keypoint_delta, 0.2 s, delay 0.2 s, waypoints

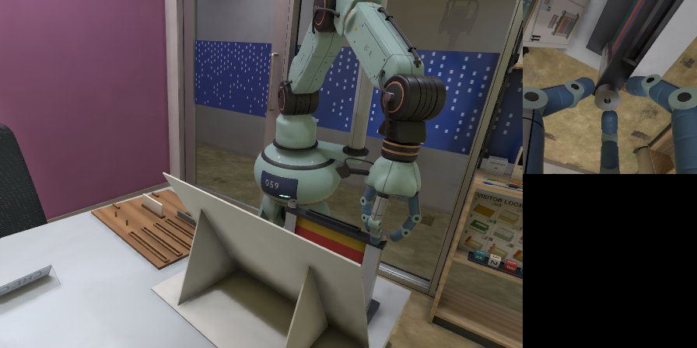R 250 293 525, 0 100 0, 63 0 78, 36, tips 0 -26 146, 23 13 147, -22 13 146. Base. Camera 491, 2 34 94, 100 -7 0

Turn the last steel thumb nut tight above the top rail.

R500499500524501485478501516i501500500m500500500 B499500500
